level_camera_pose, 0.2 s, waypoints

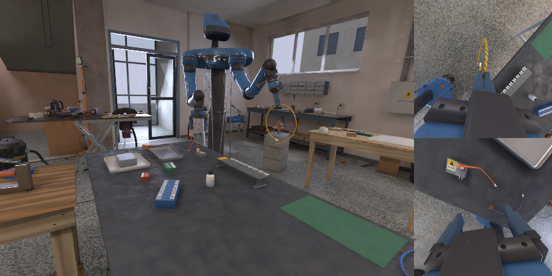R -54 254 1413, 0 100 0, -94 0 33, 94. L 408 60 1201, 26 95 -19, -45 -5 -89, 5. Base. Camera 411, 1 22 98, 100 -3 0
R487564603500600500406500533094 L602515550526595481455495411005 B500500500

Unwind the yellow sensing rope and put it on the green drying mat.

L602515550526595481455495411000 B516549476
